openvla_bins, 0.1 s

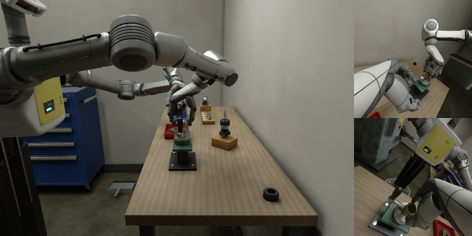R 18 16 853, 3 96 29, -99 -1 12, 23, tips 14 24 134, 16 78 135, 7 47 78, -11 43 70. L -11 -62 1021, -39 76 -52, -87 -11 48, 47, tips 13 -19 134, 26 -82 135, 6 -83 135, -11 -43 71. Camera 413, -3 -96 -28

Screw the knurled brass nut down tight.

128 128 128 127 89 117 54 128 128 128 128 128 128 128 128 128 128 128 128 128 128 128 128 128 128 115 128 128 128 128 128 128 128 128 128 128 128 128
